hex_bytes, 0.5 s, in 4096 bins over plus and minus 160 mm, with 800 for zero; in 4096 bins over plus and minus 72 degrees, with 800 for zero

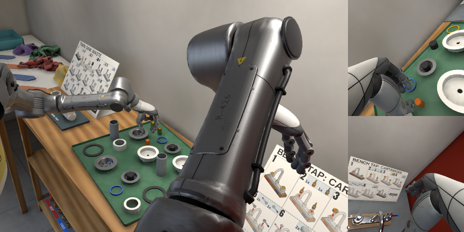R 177 354 446, 0 100 0, 99 0 14, 104, tips 9 -10 133, 25 112 135, 7 113 135, -11 113 131. L -76 757 1138, 0 100 0, -93 0 -36, 23, tips 16 -32 133, 25 -71 135, 6 -71 134, -11 -43 70. Base. Camera 843, 3 51 86, 100 -5 0

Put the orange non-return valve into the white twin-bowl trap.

80080080080080080000080080080080080080080080080080080080080380590B800800800BC18007EB8027F97F57FA8008037FF800800800800800800
